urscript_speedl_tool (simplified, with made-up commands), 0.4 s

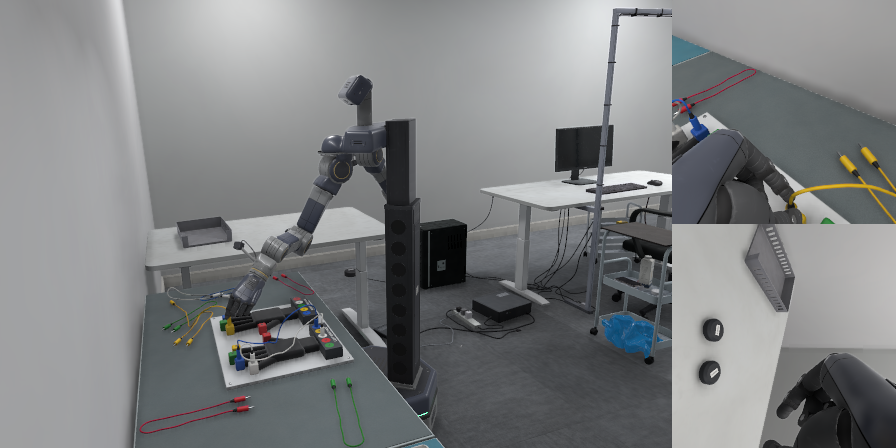R -5 376 2480, 3 76 65, -100 0 5, 11, tips 15 28 124, 15 65 125, 6 44 74, -10 40 66, -21 39 59. L -345 615 1348, -51 86 10, 19 0 98, 0, tips 14 -36 125, 16 -57 126, 6 -44 69, -10 -41 61, -22 -40 55. Base. Camera 1451, -1 25 97, 100 4 0

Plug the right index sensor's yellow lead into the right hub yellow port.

right: speedl(in_tool([0.000, 0.000, 0.000, 0.00, 0.00, 0.00]), a=5)
right: rq_move(225)
right: set_thumb([0.000, 0.000, 0.000])
right: set_index([0.000, 0.000, 0.000])
right: set_middle([0.000, 0.000, 0.000])
right: set_ring([0.000, 0.000, 0.000])
right: set_little([0.000, 0.000, 0.000])
left: speedl(in_tool([0.000, 0.000, 0.000, 0.00, 0.00, 0.00]), a=5)
left: rq_move(224)
left: set_thumb([0.001, 0.018, -0.002])
left: set_index([-0.002, -0.022, -0.003])
left: set_middle([0.000, 0.001, 0.006])
left: set_ring([0.000, 0.000, 0.005])
left: set_little([0.000, 0.000, 0.003])
set_base([0.000, 0.000, 0.000])
